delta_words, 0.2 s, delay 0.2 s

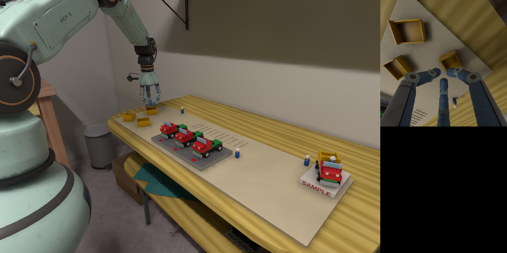R -192 315 982, 0 100 0, 64 0 77, 14, tips 0 -15 147, 13 8 146, -13 8 146. Base. Camera 384, -1 41 91, 100 2 0

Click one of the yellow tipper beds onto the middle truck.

R left 1 down 11 near 1 cw 1 open 1t500500500i500500500m500500500 B500500500
